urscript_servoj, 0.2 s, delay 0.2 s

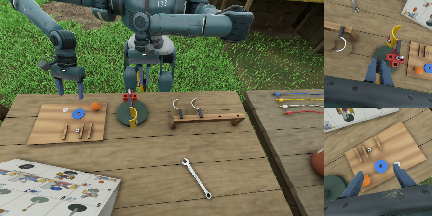R joints 117 60 -123 122 -110 65 72, 477 -264 934, 47 -4 -88, -9 -100 0, 74. L joints 110 19 -96 118 -100 91 109, 412 31 1000, 47 9 -88, 17 -98 -1, 11. Torso joints 344. Base. Camera 833 96 1462, -55 3 -84, -9 99 10
servoj([2.0482, 1.0527, -2.1393, 2.1305, -1.9275, 1.1285, 1.2533]) # right
rq_move(84) # right
servoj([1.9259, 0.3277, -1.6798, 2.0589, -1.7370, 1.5844, 1.8944]) # left
rq_move(230) # left
set_torso([0.344])
set_base([0.000, 0.000, 0.0000])

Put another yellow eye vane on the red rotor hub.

servoj([2.0487, 1.0527, -2.1388, 2.1305, -1.9263, 1.1284, 1.2528]) # right
servoj([1.9011, 0.1232, -1.6875, 1.9066, -1.7453, 1.5770, 1.9481]) # left
rq_move(255) # left
set_base([0.000, 0.000, 0.0001])
